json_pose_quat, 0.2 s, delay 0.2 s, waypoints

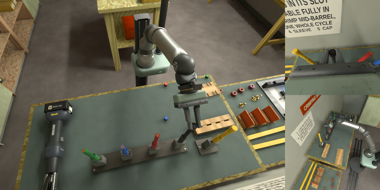R 811 -4 1418, 85 0 -53, 0 -100 0, 22. Base. Camera 958 -235 1938, -51 12 -85, 21 98 1
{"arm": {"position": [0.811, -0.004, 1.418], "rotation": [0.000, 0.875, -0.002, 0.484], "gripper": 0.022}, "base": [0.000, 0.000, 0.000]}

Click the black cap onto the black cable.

{"arm": {"position": [0.811, -0.004, 1.404], "rotation": [-0.002, 0.874, 0.002, 0.486], "gripper": 0.016}, "base": [0.000, -0.001, 0.000]}
